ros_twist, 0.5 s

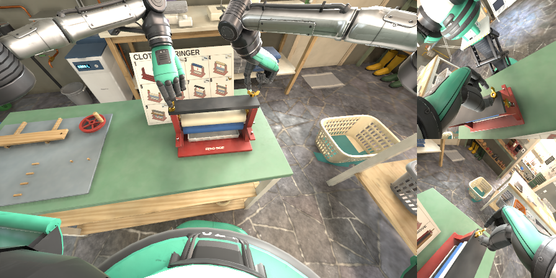R 557 -97 242, 0 -1 -100, 38 -93 1, 12, tips 17 28 124, 15 66 125, 6 44 74, -10 40 66, -22 39 59. L 460 169 243, 0 -1 -100, 93 37 -1, 12, tips 14 -27 124, 15 -65 125, 6 -43 74, -10 -40 66, -21 -39 60. Base. Head 6 50. Camera 112 8 546, 57 7 -82, 11 -99 -1

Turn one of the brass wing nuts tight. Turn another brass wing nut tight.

right_twist: {linear: {x: 0.000, y: 0.000, z: 0.002}, angular: {x: 0.02, y: 0.00, z: 0.42}}
right_gripper: {position: 0.012}
right_thumb: {thumb_x: -0.003, thumb_y: -0.001, thumb_z: -0.001}
right_index: {index_x: 0.000, index_y: 0.000, index_z: 0.000}
right_middle: {middle_x: 0.000, middle_y: 0.000, middle_z: 0.000}
right_ring: {ring_x: 0.000, ring_y: 0.000, ring_z: 0.000}
right_little: {little_x: 0.000, little_y: 0.000, little_z: 0.000}
left_twist: {linear: {x: 0.000, y: 0.000, z: 0.001}, angular: {x: 0.00, y: -0.02, z: 0.42}}
left_gripper: {position: 0.012}
left_thumb: {thumb_x: 0.002, thumb_y: 0.001, thumb_z: 0.000}
left_index: {index_x: 0.000, index_y: -0.003, index_z: 0.000}
left_middle: {middle_x: 0.000, middle_y: 0.000, middle_z: 0.000}
left_ring: {ring_x: 0.000, ring_y: 0.000, ring_z: 0.000}
left_little: {little_x: 0.000, little_y: 0.000, little_z: 0.000}
cmd_vel: {linear: {x: 0.000, y: 0.000}, angular: {z: 0.000}}
head: {pan: 0.00, tilt: 0.00}
